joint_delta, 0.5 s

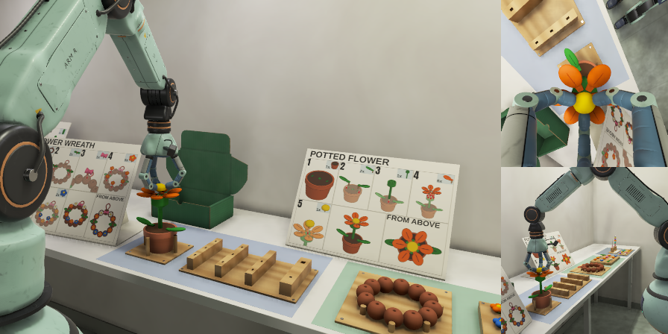R joints -17 32 89 -3 53 -100, 509 157 171, -2 -1 -100, -47 88 0, 27, tips 0 -22 132, 19 10 132, -18 10 133. Torso joints 281. Base. Camera -310 -501 457, 88 42 -21, 44 -90 3

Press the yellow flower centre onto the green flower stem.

R500510505499484501485t500509495i486492491m514493491 B500500500
